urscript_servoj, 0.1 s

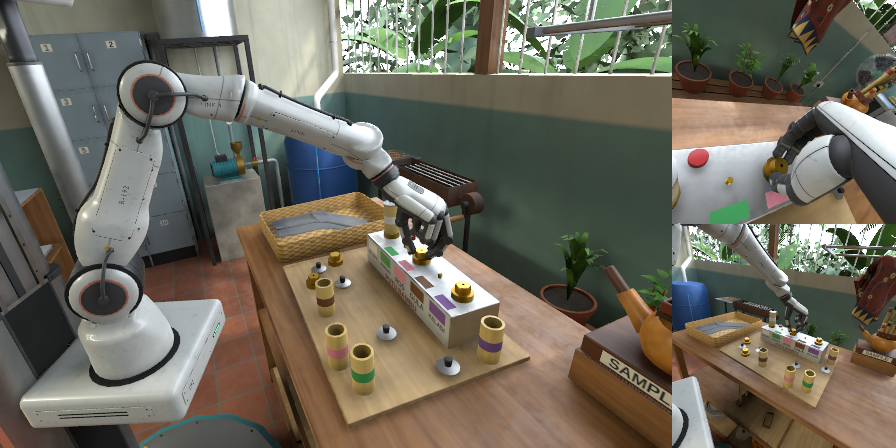R joints -25 21 96 -51 48 57, 693 208 134, 1 2 -100, 94 -34 0, 22, tips 21 43 177, 33 86 178, 9 87 178, -14 60 80, -31 60 73. Torso joints 434. Base. Camera 518 -566 568, -3 91 -42, 100 0 -7
servoj([-0.4279, 0.3603, 1.6698, -0.8859, 0.8371, 0.9867])
rq_move(213)
set_thumb([0.021, 0.043, 0.177])
set_index([0.033, 0.086, 0.178])
set_middle([0.009, 0.087, 0.178])
set_ring([-0.014, 0.060, 0.080])
set_little([-0.031, 0.060, 0.073])
set_torso([0.434])
set_base([0.000, 0.000, 0.0000])

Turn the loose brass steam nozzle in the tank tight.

servoj([-0.4954, 0.4724, 1.5033, -1.0537, 1.2272, 1.2367])
rq_move(240)
set_thumb([0.022, 0.058, 0.173])
set_index([0.032, 0.079, 0.176])
set_middle([0.009, 0.078, 0.175])
set_little([-0.031, 0.060, 0.072])
set_base([0.000, 0.000, 0.0001])
